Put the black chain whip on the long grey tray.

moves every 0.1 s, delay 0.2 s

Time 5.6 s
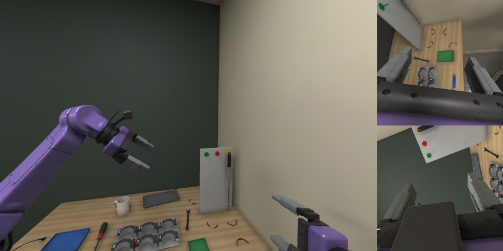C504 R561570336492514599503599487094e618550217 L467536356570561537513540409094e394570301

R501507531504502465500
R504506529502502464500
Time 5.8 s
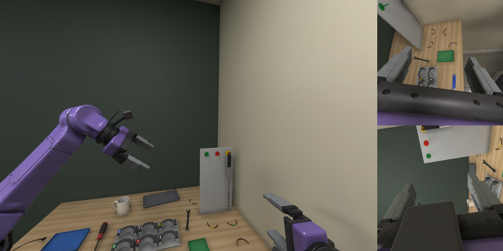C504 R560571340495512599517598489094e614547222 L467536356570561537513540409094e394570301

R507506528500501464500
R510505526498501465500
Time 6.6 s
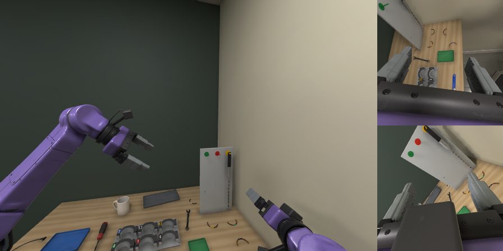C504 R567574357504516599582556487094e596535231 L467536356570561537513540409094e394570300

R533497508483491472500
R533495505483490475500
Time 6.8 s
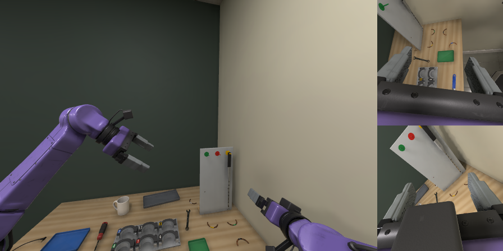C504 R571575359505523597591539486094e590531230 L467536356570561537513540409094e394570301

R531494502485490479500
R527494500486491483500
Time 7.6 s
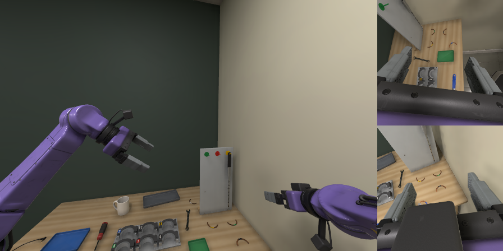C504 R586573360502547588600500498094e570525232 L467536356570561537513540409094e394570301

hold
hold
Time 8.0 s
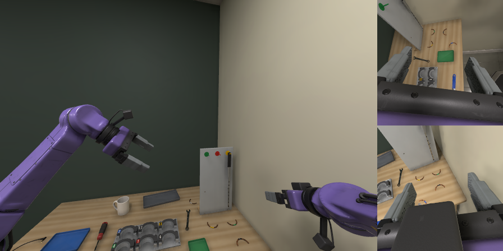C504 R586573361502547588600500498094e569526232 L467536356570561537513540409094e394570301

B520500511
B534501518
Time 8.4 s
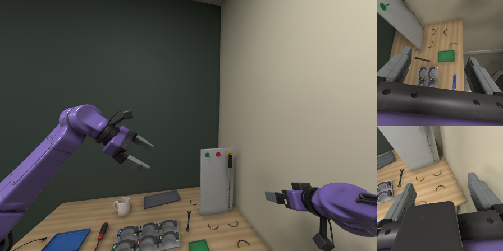C504 R587572361502547588600500498094e571526237 L467535356570561537513541409094e395570304

B563502533
B566502537
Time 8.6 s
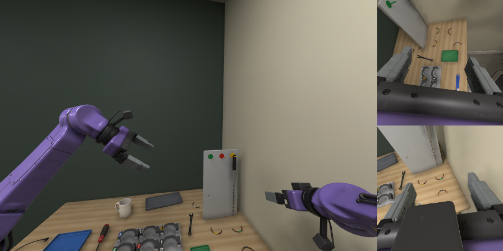C504 R586572361502547588600500498094e571526237 L467536356570561537513540409094e395570303

R498500500 B567502536
R498499500 B564502533
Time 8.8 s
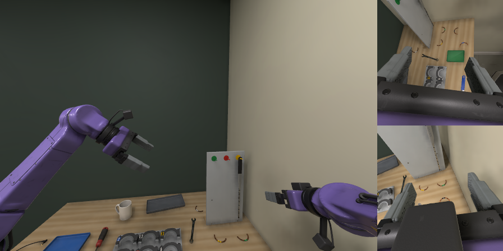C504 R586573361502547588600500498094e570526236 L467536356570561537513540409094e394570302

B558502532
B549501526
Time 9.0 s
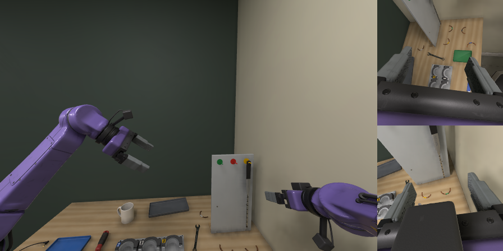C504 R586573361502547588600500498094e569526232 L467536356570561537513540409094e394570300

R499498497 B538501519
B525501513
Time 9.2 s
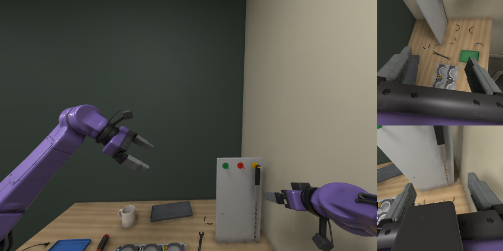C504 R586573361502547588600500498094e570526234 L467536356570561537513540409094e394570301

R499497494 B511500507
hold
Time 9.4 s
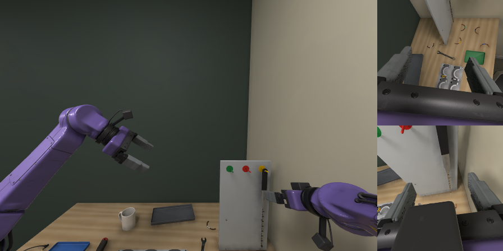C505 R586573360502548588600500498094e569525232 L467536356570562536512540409094e393570299

hold
hold
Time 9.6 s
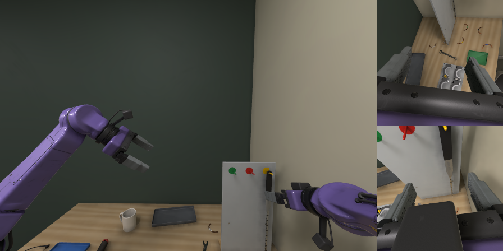C505 R586573360502547588600500498094e569525231 L467536356570561536512540409094e393570299

R501501501
hold
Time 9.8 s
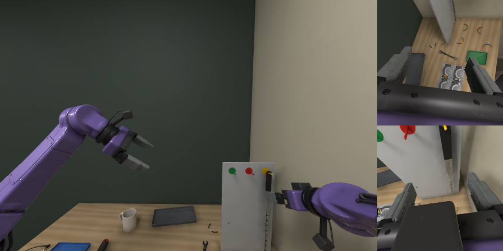C504 R586572361502547588600500498094e570526233 L467536356570561537513540409094e394570301

hold
hold
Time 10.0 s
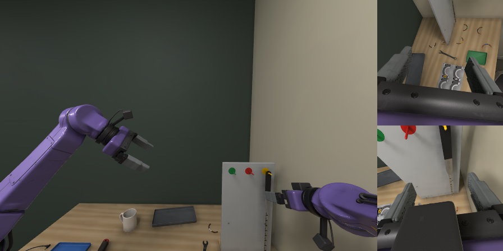C504 R586573360502547588600500498094e569526232 L467536356570561537513540409094e394570301

hold
R502503503500500500462
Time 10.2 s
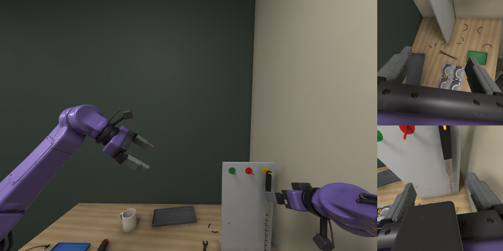C504 R586573360502547588600500498094e569525232 L467536356570561537513540409094e394570300

R504509511
R507518523498500500500
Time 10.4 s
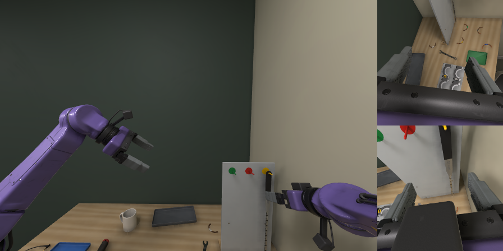C504 R586573360502547588600500498094e570526233 L467536356570561537513540409094e394570301

R510526533497500500500
R513533541495500500500
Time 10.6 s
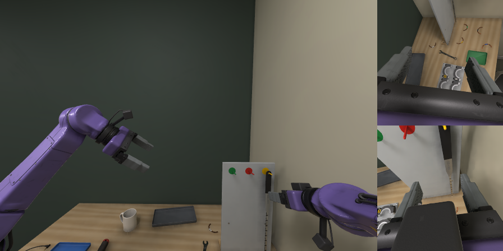C504 R587574362502547588600500498056e571527235 L467536356570561537513540409094e394570301

R514536546493500500500
R512536547493500500500
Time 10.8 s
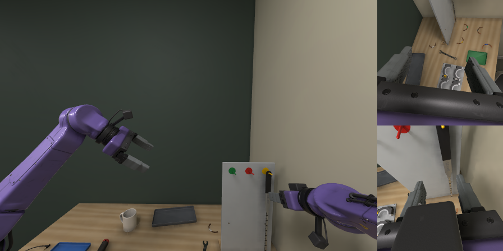C504 R589578368502549587600500498056e571531242 L467536356570561537513540409094e394570301

R509533546493499500500
R506527538
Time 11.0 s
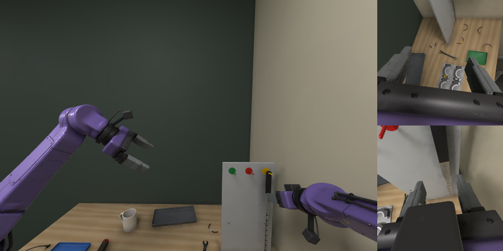C504 R591584375502553585600500498056e570538251 L467536356570561537513540409094e394570301

R504520530
R502512519
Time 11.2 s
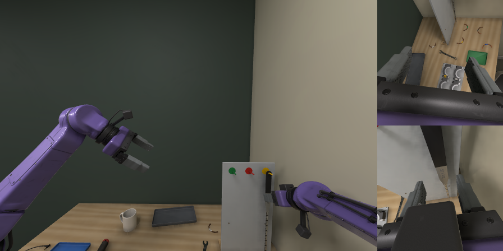C504 R592590383501556583600500499056e570546259 L467536356570561537513540409094e394570300

R501506512
hold
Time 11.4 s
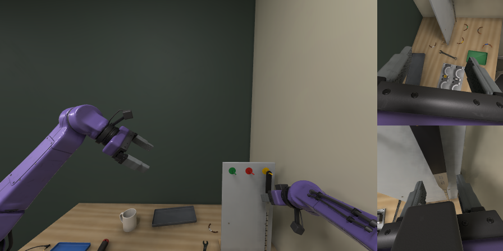C504 R593593387501557582600500499056e570551262 L467536356570561537513540409094e394570300

hold
hold
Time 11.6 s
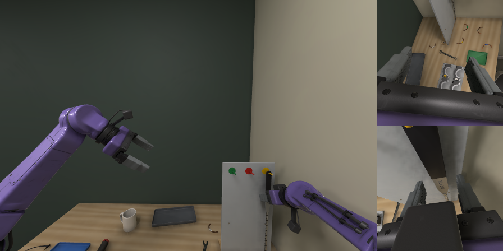C504 R593594389501557582600500499056e570553264 L467536356570561537513540409094e394570300

R500500500500500500460
R500500500499500500460
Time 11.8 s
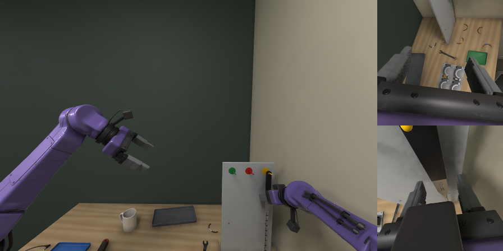C504 R593594390501557582600500499056e571554264 L467536356570561537513540409094e394570301

R500500500499500500460
R500500500500500500474
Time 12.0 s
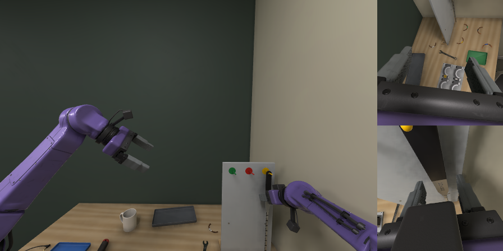C504 R593594390501557582600500499041e570554264 L467536356570561537513540409094e394570301

hold
hold
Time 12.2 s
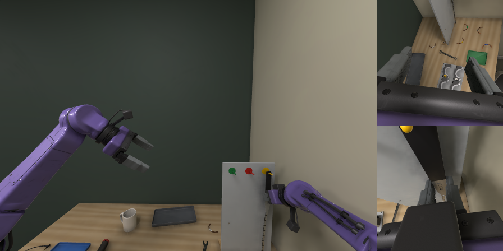C504 R593594390501557582600500499022e570554264 L467536356570561537513540409094e394570301

R500500499
hold
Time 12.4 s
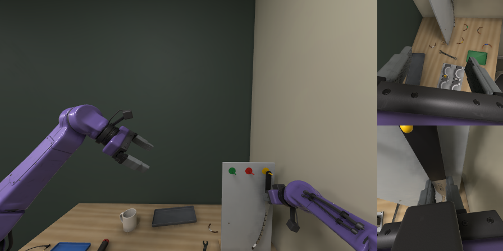C504 R593594390501557582600500499022e570554264 L467536356570561537513540409094e394570300

hold
hold
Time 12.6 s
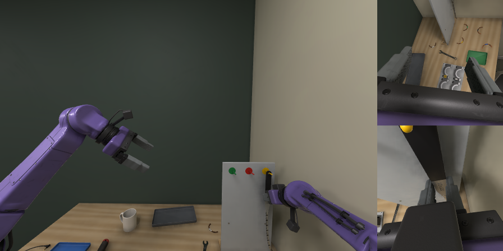C504 R593594390501557582600500499022e570554264 L467536356570561537513540409094e394570300

hold
hold
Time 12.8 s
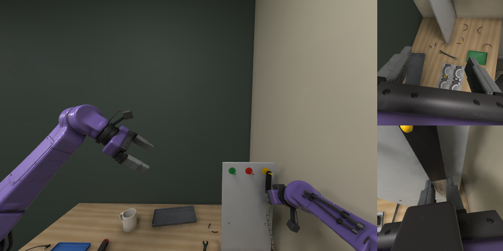C504 R593594390501557582600500499022e570554264 L467536356570561537513540409094e394570300

hold
hold
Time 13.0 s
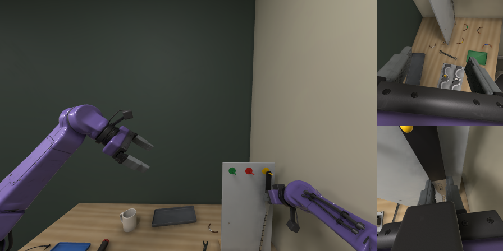C504 R593594390501557582600500499022e570554264 L467536356570561537513540409094e394570300

hold
hold
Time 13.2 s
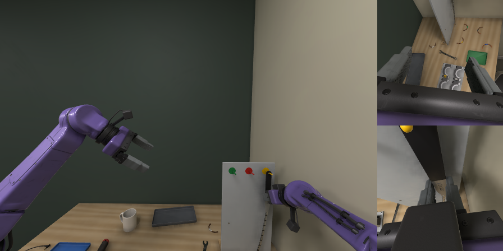C504 R593594390501557582600500499022e570554264 L467536356570561537513540409094e394570300

hold
hold
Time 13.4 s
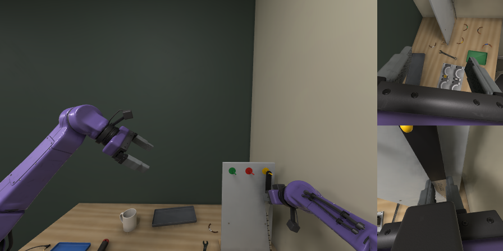C504 R593594390501557582600500499022e570554264 L467536356570561537513540409094e394570300

R500498497
R500497493
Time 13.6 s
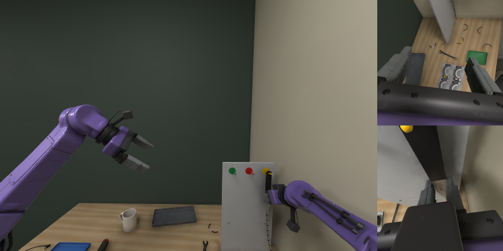C504 R593594390501557582600500499022e570554264 L467536356570561537513540409094e394570300

R500496486
R500495479
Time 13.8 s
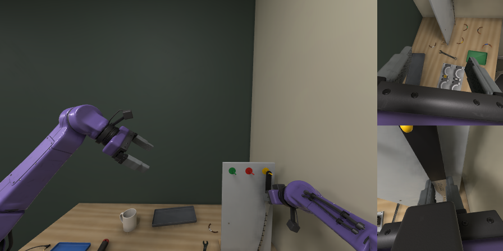C504 R593594389501557582600500499022e570553263 L467536356570561537513540409094e394570300

R500493470
R498490462499500499500
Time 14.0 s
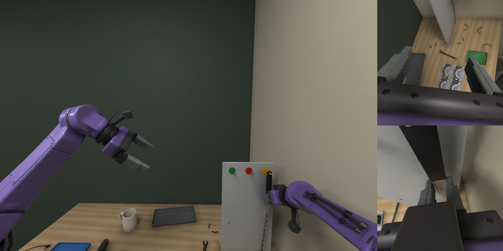C504 R593594387501557582600500499022e570549261 L467536356570561537513540409094e394570300

R496479455495498498500
R492467451490495496500e481464465
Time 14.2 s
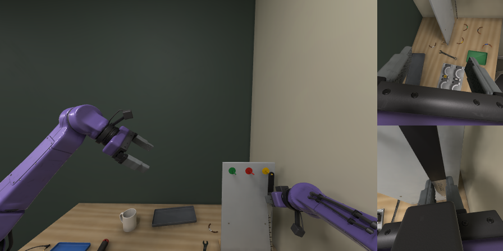C504 R593593382501557582600500499022e571543256 L467536356570561537513540409094e394570300

R489454450485492495500
R487447451482491494500
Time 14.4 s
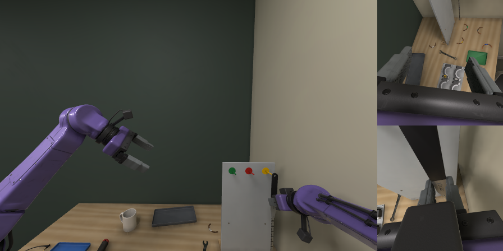C504 R592590375501559581600499500022e569537250 L467536356570561537512540409094e394570300

R486442453480490494500
R486441454480490493500
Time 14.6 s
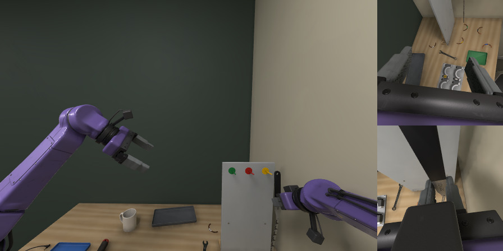C504 R590583367499565576600496504022e565533245 L467536356570561537512540409094e394570301

R486442454480489493500
R486444453480489493500
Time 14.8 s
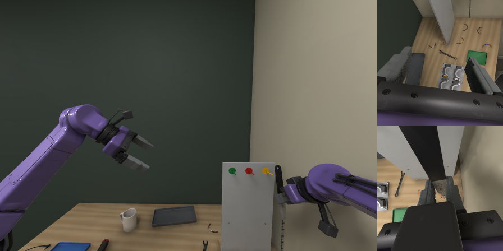C504 R588574360497573568599494511022e563530242 L467536356570561537513540409094e394570301

R485449455481489494500
R486456457483490495500
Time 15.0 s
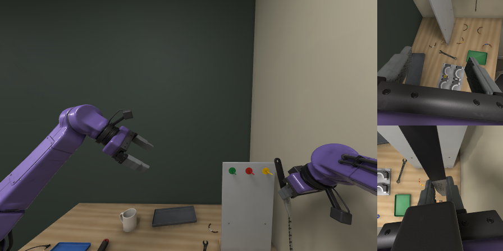C504 R586565352497580560598491517022e562528239 L467536356570561537513540409094e394570300

R489466463487492496500
R491474469490494497500
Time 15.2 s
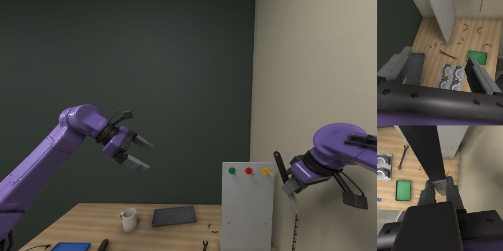C504 R583557345496586551596490525022e563528238 L467536356570561537513540409094e394570301

R494482477493496498500
R496488484495497499500
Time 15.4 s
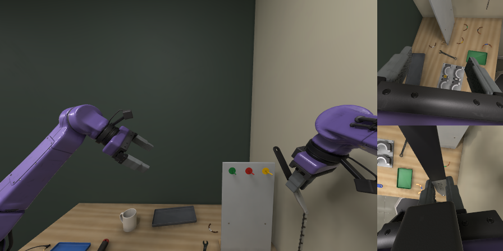C504 R581551339496589545595490530022e563527237 L467536356570561537513540409094e394570300

R498493491
hold
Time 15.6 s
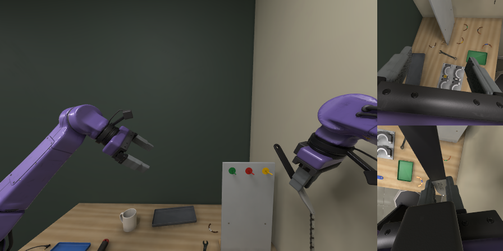C504 R580548336496591541594490532022e563527236 L467536356570561537513540409094e394570301

hold
hold
